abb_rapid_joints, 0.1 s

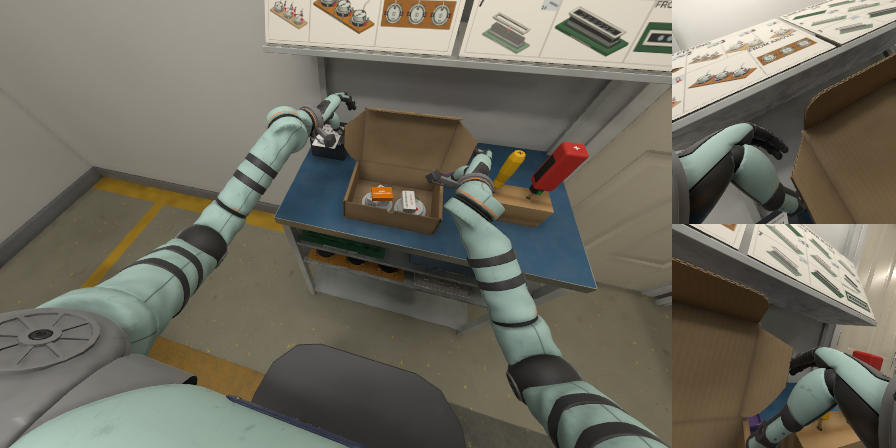R joints 36 12 -20 100 -6 -74 100, 650 -131 151, 67 23 -70, 68 -58 45, 81, tips 13 -11 103, 16 90 104, 3 90 105. L joints 45 29 -13 87 44 -44 35, 708 159 201, 53 -42 -74, -80 4 -60, 54, tips 11 -5 104, 17 -72 105, 4 -72 105. Torso joints 230. Base. Camera 159 22 563, 52 18 -83, 27 -96 -4
T_ROB_R: MoveAbsJ [35.6,11.7,-19.7,100.4,-6.3,-74.4,100.0], vmax, fine, tool0;
T_ROB_R: g_MoveTo 80.6;
T_ROB_R: Set_thumb [12.8,-10.7,103.1];
T_ROB_R: Set_index [16.4,89.9,103.7];
T_ROB_R: Set_middle [3.4,89.6,105.2];
T_ROB_L: MoveAbsJ [45.5,28.6,-12.6,87.1,44.2,-44.0,34.6], vmax, fine, tool0;
T_ROB_L: g_MoveTo 54.2;
T_ROB_L: Set_thumb [10.7,-5.1,104.2];
T_ROB_L: Set_index [17.4,-72.0,105.2];
T_ROB_L: Set_middle [3.6,-71.9,105.3];
Set_torso [230.2];
Set_base [0.0,0.0,0.0];

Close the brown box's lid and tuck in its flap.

T_ROB_R: MoveAbsJ [35.0,12.2,-21.2,102.9,-2.8,-76.0,96.6], vmax, fine, tool0;
T_ROB_R: Set_thumb [13.5,-10.9,103.1];
T_ROB_R: Set_index [19.7,86.2,105.2];
T_ROB_R: Set_middle [3.4,89.4,105.3];
T_ROB_L: MoveAbsJ [47.8,33.4,-16.7,84.0,61.9,-43.0,29.9], vmax, fine, tool0;
T_ROB_L: g_MoveTo 52.2;
T_ROB_L: Set_thumb [18.3,-7.4,104.8];
T_ROB_L: Set_index [17.4,-71.8,105.2];
T_ROB_L: Set_middle [3.7,-71.7,105.3];
Set_base [0.1,-0.2,0.0];
